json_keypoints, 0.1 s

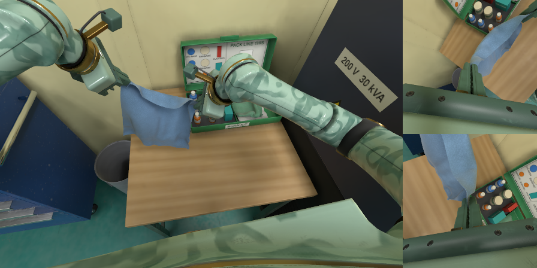R 473 -79 285, 50 33 -80, 86 -34 39, 2. L 496 101 391, 49 -26 -83, -86 -31 -41, 2. Base. Head -11 56. Camera 104 -14 687, 55 -11 -83, -20 -98 0
{"right": {"points": [413.1, -118.6, 381.3, 463.3, -75.0, 280.9, 482.0, -82.4, 289.4]}, "left": {"points": [437.1, 132.9, 490.5, 486.6, 98.0, 386.3, 505.2, 104.7, 395.2]}, "base": [0.0, 0.0, 0.000], "head": [-0.199, 0.980]}

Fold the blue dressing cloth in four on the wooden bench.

{"right": {"points": [411.7, -119.9, 397.2, 458.3, -86.6, 291.1, 479.5, -93.4, 301.0]}, "left": {"points": [436.1, 134.4, 478.9, 482.3, 104.4, 371.6, 503.5, 109.8, 382.0]}, "base": [-0.1, 0.1, 0.001], "head": [-0.198, 0.980]}
